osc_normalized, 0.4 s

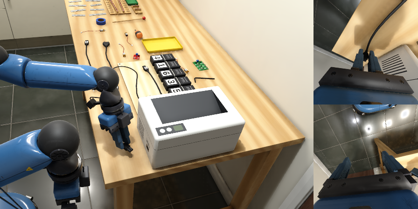R 465 -198 102, 0 0 -100, 0 100 0, 94. L 614 19 42, 19 -24 -95, 79 61 0, 19. Camera 534 -569 739, 22 71 -66, 97 -22 8

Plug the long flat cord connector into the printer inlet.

[0.000, 0.000, 0.000, 0.000, 0.000, 0.000, -1.00, 0.003, -0.104, 0.017, -0.003, -0.002, 0.448, 0.99]
